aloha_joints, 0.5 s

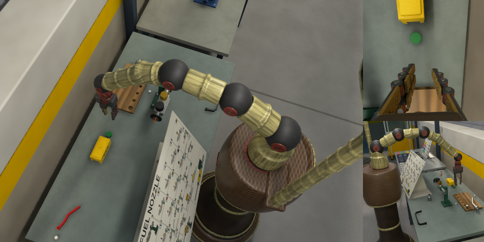R joints 10 66 13 56 0 44 -95, 779 -125 94, 1 0 -100, 100 -9 1, 36. Torso joints 424. Base. Camera 378 575 1556, 2 -46 -89, -97 -23 9
[0.172, 1.159, 0.234, 0.976, 0.003, 0.760, -1.659, 0.27, 0.424, 0.000, 0.000, 0.000]

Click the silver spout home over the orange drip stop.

[0.170, 1.158, 0.235, 0.978, 0.003, 0.758, -1.656, 0.27, 0.424, -0.010, -0.124, -0.001]
